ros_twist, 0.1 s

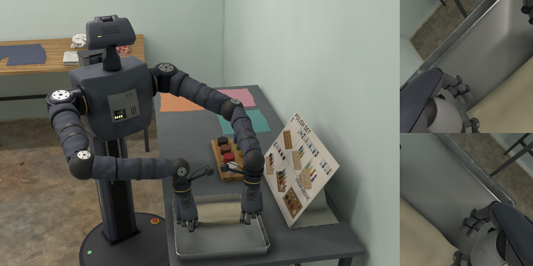R 556 8 49, -33 19 -93, 87 -32 -37, 29, tips 15 25 124, 24 69 126, 6 69 125, -10 40 66, -21 39 59. L 646 185 51, -31 19 -93, -72 59 36, 29, tips 15 -25 124, 24 -69 125, 6 -69 125, -10 -40 66, -21 -39 60. Base. Camera 1489 -616 1070, -70 50 -50, 59 81 -1

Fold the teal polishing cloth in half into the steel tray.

right_twist: {linear: {x: 0.007, y: -0.003, z: 0.128}, angular: {x: -0.19, y: -0.29, z: 0.01}}
right_gripper: {position: 0.037}
right_thumb: {thumb_x: 0.000, thumb_y: -0.036, thumb_z: 0.000}
right_index: {index_x: 0.000, index_y: 0.035, index_z: 0.000}
right_middle: {middle_x: 0.000, middle_y: 0.035, middle_z: 0.000}
right_ring: {ring_x: 0.000, ring_y: 0.000, ring_z: 0.000}
right_little: {little_x: 0.000, little_y: 0.000, little_z: 0.000}
left_twist: {linear: {x: -0.007, y: 0.007, z: 0.140}, angular: {x: -0.20, y: -0.34, z: 0.04}}
left_gripper: {position: 0.037}
left_thumb: {thumb_x: 0.000, thumb_y: 0.036, thumb_z: 0.000}
left_index: {index_x: 0.000, index_y: -0.035, index_z: 0.000}
left_middle: {middle_x: 0.000, middle_y: -0.035, middle_z: 0.000}
left_ring: {ring_x: 0.000, ring_y: 0.000, ring_z: 0.000}
left_little: {little_x: 0.000, little_y: 0.000, little_z: 0.000}
cmd_vel: {linear: {x: 0.000, y: 0.000}, angular: {z: 0.00}}
